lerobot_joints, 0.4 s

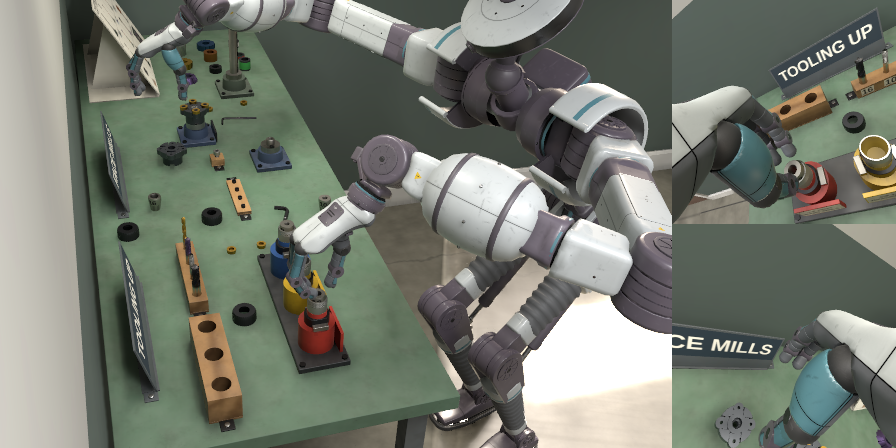R joints 129 82 -75 108 -119 92 -113, 692 -591 1005, 1 1 -100, 70 -71 0, 89, tips 21 2 153, 33 110 155, 9 113 154. L joints 136 56 -87 122 68 -80 64, 713 178 972, 0 0 -100, -100 6 0, 21, tips 21 -35 153, 35 -76 155, 9 -77 155. Torso joints 279. Camera 1293 1104 1851, -45 -69 -57, -85 53 4
{"right_j1.pos": 128.7, "right_j2.pos": 82.2, "right_j3.pos": -75.3, "right_j4.pos": 107.7, "right_j5.pos": -119.1, "right_j6.pos": 91.9, "right_j7.pos": -113.5, "right_grip.pos": 75, "right_thumb_x.pos": 21.4, "right_thumb_y.pos": 2.4, "right_thumb_z.pos": 153.4, "right_index_x.pos": 33.3, "right_index_y.pos": 110.5, "right_index_z.pos": 154.8, "right_middle_x.pos": 8.9, "right_middle_y.pos": 112.9, "right_middle_z.pos": 154.4, "left_j1.pos": 136.1, "left_j2.pos": 56.5, "left_j3.pos": -87.1, "left_j4.pos": 121.7, "left_j5.pos": 67.7, "left_j6.pos": -79.6, "left_j7.pos": 63.6, "left_grip.pos": 18, "left_thumb_x.pos": 21.4, "left_thumb_y.pos": -35.1, "left_thumb_z.pos": 153.0, "left_index_x.pos": 34.5, "left_index_y.pos": -76.5, "left_index_z.pos": 155.0, "left_middle_x.pos": 8.7, "left_middle_y.pos": -76.5, "left_middle_z.pos": 154.8, "t1.pos": 279.4}

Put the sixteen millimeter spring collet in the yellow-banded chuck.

{"right_j1.pos": 127.9, "right_j2.pos": 66.9, "right_j3.pos": -79.4, "right_j4.pos": 104.6, "right_j5.pos": -123.7, "right_j6.pos": 110.2, "right_j7.pos": -81.5, "right_grip.pos": 48, "right_thumb_x.pos": 21.4, "right_thumb_y.pos": 18.9, "right_thumb_z.pos": 153.4, "right_index_x.pos": 33.3, "right_index_y.pos": 92.6, "right_index_z.pos": 154.7, "right_middle_x.pos": 8.8, "right_middle_y.pos": 95.0, "right_middle_z.pos": 154.4, "left_j1.pos": 139.3, "left_j2.pos": 65.9, "left_j3.pos": -86.8, "left_j4.pos": 122.2, "left_j5.pos": 70.9, "left_j6.pos": -80.9, "left_j7.pos": 59.2, "left_grip.pos": 41, "left_thumb_x.pos": 21.2, "left_thumb_y.pos": -21.0, "left_thumb_z.pos": 153.3, "left_index_x.pos": 33.3, "left_index_y.pos": -93.3, "left_index_z.pos": 155.0, "left_middle_x.pos": 8.7, "left_middle_y.pos": -93.3, "left_middle_z.pos": 154.7, "t1.pos": 277.7}
